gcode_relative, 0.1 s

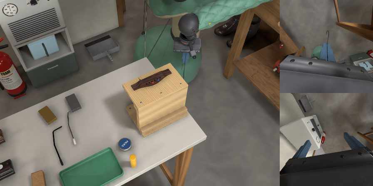R 767 2 1139, 0 0 -100, 0 100 0, 110. L 243 668 841, 0 0 -100, 90 -43 0, 0. Camera 726 1457 1867, -18 -55 -81, -93 36 -3

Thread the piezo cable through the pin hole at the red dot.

T1 G91 G1 X0.0 Y-0.5 Z0.0
T2 G91 G1 X4.0 Y4.3 Z25.3 A0.0 B0.0 C0.0 S0.0
